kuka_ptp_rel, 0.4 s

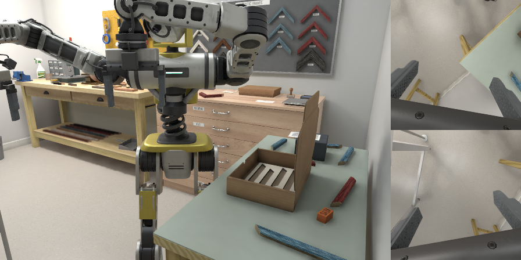R joints 11 116 -10 105 115 -86 9, 331 -461 247, 0 0 -100, 0 100 0, 110. L joints 114 3 -89 79 113 -97 78, 399 -57 297, 0 0 -100, 0 100 0, 110. Torso joints 447. Base. Camera 1039 89 417, -96 -1 -29, -1 100 -1

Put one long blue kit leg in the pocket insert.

R: PTP_REL {A1 -0.25, A2 0.00, A3 0.25, A4 0.01, A5 0.02, A6 0.05, A7 0.11}
L: PTP_REL {A1 0.00, A2 0.26, A3 0.03, A4 0.30, A5 -0.01, A6 -0.01, A7 0.05}
SET_base({forward 2.2, left 0.1, turn_left 10.45})
